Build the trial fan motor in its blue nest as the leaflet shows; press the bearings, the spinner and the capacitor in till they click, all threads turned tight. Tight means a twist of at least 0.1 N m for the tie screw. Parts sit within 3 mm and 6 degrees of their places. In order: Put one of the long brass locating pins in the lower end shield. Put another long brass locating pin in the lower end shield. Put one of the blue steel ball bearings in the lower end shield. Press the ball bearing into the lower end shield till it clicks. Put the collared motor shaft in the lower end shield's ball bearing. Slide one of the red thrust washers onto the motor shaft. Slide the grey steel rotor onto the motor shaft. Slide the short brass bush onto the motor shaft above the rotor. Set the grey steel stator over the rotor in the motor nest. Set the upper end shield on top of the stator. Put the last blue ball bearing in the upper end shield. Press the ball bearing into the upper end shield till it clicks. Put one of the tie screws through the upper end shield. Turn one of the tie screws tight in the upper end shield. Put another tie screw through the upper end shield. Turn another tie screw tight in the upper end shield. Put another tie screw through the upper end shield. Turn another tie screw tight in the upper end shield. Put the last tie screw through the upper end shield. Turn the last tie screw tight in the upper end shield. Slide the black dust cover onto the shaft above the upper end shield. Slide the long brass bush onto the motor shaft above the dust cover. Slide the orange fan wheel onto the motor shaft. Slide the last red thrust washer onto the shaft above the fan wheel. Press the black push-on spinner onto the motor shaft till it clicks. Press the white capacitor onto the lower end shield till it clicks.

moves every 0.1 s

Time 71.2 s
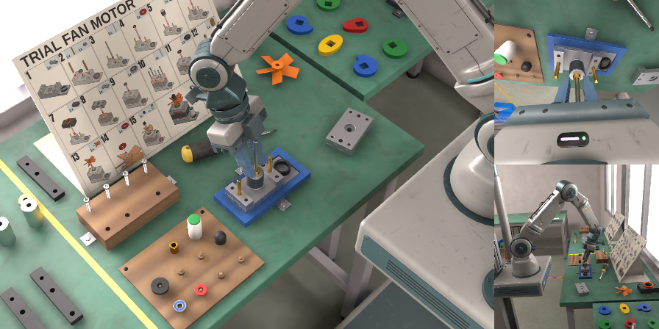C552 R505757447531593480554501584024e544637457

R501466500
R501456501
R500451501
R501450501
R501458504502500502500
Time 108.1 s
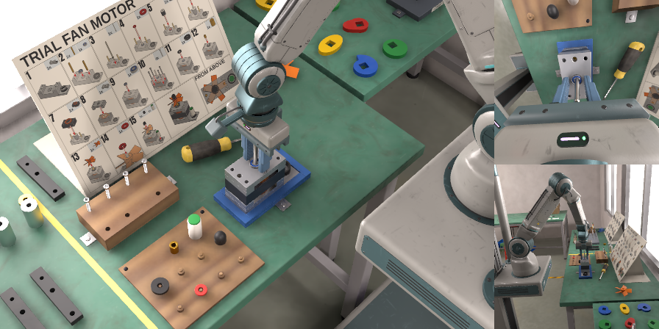C552 R505755448500600500432500574029e559628464

R499493500
hold
hold
R500500500500500500484
hold
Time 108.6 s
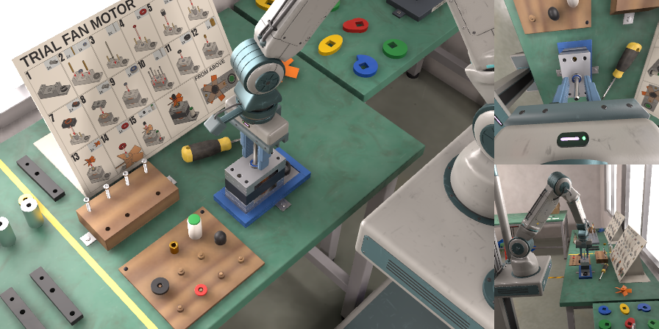C552 R505753448500600500432500574017e560628463

hold
hold
hold
R500502500
R500504500
R500506500
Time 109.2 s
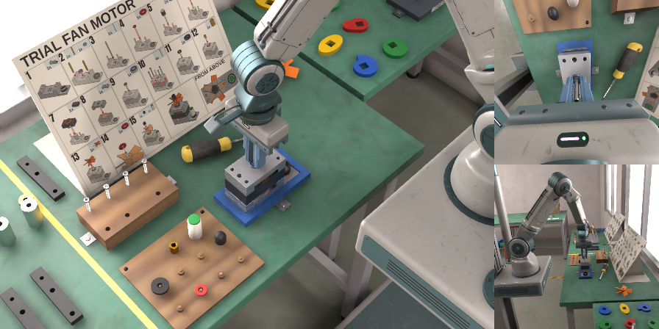C552 R505754448500600500432500574013e560628464

R500508500
R500510500
R500513500
R500513500
R500513500
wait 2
